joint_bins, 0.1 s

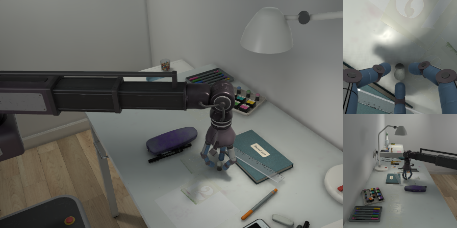R joints 34 165 165 0 -90 -136, 688 -430 31, 0 0 -100, -21 98 0, 32, tips 0 -24 147, 21 12 147, -20 12 147. Torso joints 537. Camera 216 -1090 784, 35 74 -57, 89 -46 -5

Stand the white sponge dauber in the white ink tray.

128 128 128 128 128 128 54 128 130 128 128 128 128 129 127 128 128
